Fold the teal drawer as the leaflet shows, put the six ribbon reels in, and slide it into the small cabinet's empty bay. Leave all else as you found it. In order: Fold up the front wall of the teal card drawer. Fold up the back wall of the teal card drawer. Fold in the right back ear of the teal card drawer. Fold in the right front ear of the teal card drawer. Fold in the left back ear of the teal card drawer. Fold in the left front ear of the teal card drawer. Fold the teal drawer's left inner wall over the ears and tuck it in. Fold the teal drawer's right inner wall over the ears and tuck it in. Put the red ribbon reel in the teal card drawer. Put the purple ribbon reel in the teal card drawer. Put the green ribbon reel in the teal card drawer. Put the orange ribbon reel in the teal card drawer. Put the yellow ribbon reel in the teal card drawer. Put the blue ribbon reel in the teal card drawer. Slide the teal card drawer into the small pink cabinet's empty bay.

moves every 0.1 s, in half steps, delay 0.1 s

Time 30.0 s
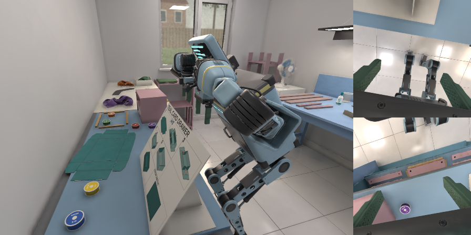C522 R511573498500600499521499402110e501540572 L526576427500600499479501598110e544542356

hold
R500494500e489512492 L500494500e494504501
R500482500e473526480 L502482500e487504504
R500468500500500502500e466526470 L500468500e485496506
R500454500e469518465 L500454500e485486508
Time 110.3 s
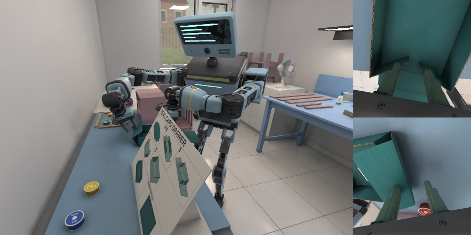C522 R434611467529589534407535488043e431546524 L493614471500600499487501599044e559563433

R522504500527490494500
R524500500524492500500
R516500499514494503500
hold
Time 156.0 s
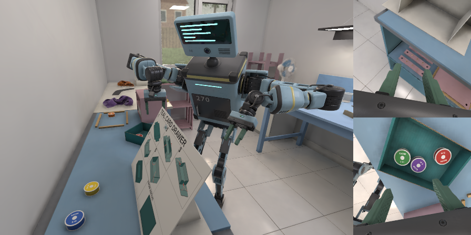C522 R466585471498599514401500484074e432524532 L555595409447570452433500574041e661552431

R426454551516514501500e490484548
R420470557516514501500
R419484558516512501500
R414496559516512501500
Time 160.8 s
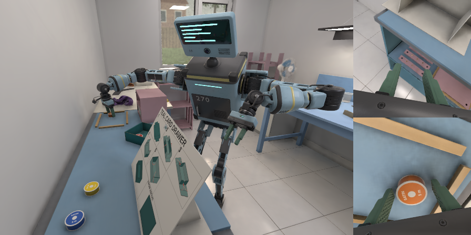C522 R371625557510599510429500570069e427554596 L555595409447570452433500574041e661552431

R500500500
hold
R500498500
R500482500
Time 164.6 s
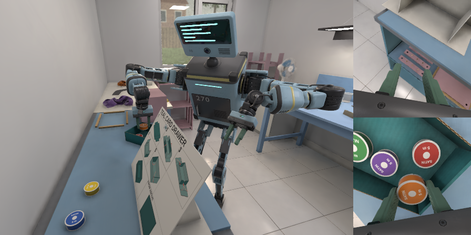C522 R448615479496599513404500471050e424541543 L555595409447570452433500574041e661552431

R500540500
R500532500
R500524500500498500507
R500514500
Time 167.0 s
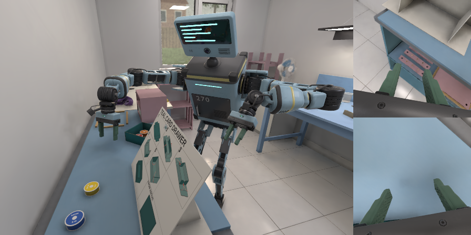C522 R410608436492598482409500542078e432546522 L555595409447570452433500574041e660552431

R467504467492518506500
R484504484495510503500
hold
hold
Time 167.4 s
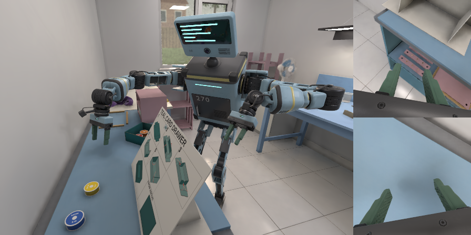C522 R404609430487597478415501553078e436549515 L555595409447570452433500574041e660552431

R500500500
hold
B502503500
B506507499
R501500497 B511513498
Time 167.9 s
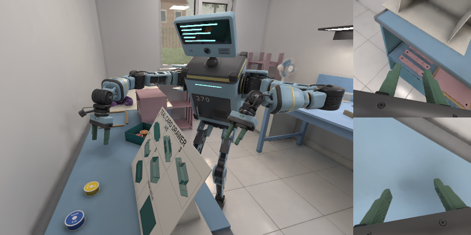C522 R404609430487597478415501553078e436549514 L555595409447570452433500574041e661552430

B516518498
B520522497
B523526496
B526529496
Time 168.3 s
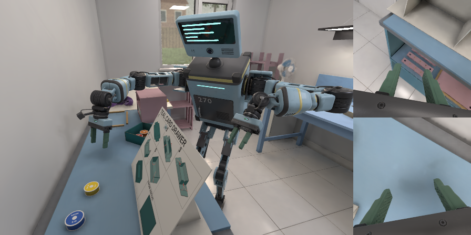C522 R406609421487597478415500553078e439549506 L557595399447570453433500574041e663552420

B528532496
B530534496
B531535495
B531535495
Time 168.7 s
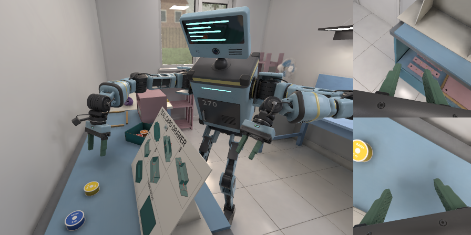C522 R410609405486597478416500554078e444549490 L561595381446570453434500575041e667552401

B531535495
B530535496
B529533496
B526530496
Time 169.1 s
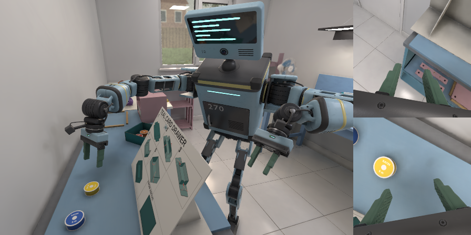C522 R414609388486597478417500556078e449549471 L564595361446570454435500576041e671552380

B523526497
B520522497
B516518497
B512514498
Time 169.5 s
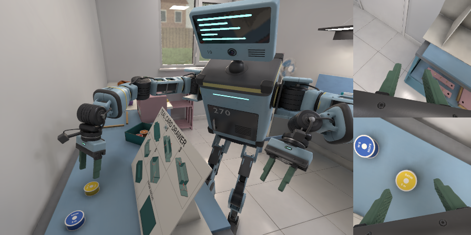C522 R417609374486597479417500556078e453549457 L567595346445570455436499577041e673552363

B508509499
hold
hold
hold
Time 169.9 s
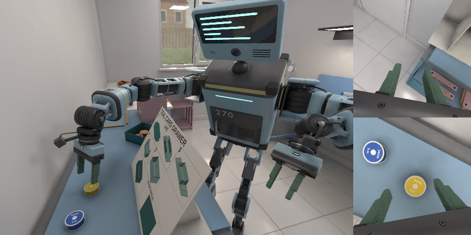C522 R418609369486597479418500557078e455549452 L568595340445570455436499577041e674552357

hold
hold
R501518502500500500495
R502538506500500500490
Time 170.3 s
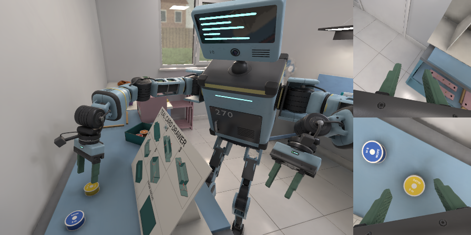C522 R418609369486597479418500557078e454549453 L568595341445570455436500577041e674552357

R502552506
R501556502
R500552500
R500538500
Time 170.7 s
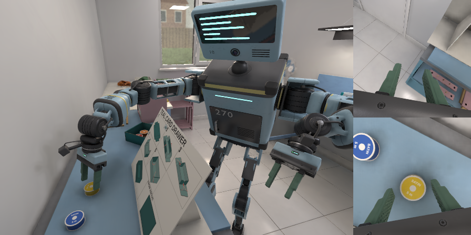C522 R418619370486597479418500557068e454554453 L568595341445570455436500577041e674552357

R500520500
hold
hold
R500500500500500500480
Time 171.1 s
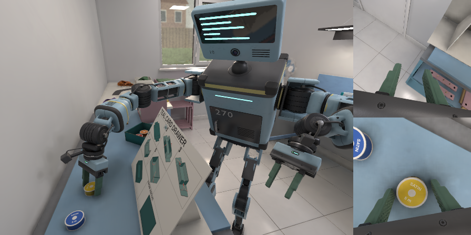C522 R418624370486597479418500557068e455557452 L568595341445570455436500577041e674552357

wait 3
R500500500500500500497
hold
R500498500
R500480500
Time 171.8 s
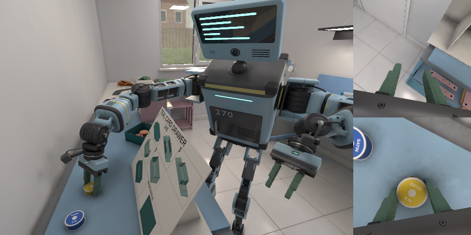C522 R418624370486597479418500557050e455557452 L568595341445570455436500577041e674552357

R502462506
R511460532500496500500
R522468561500494500500
R529472584502486499500
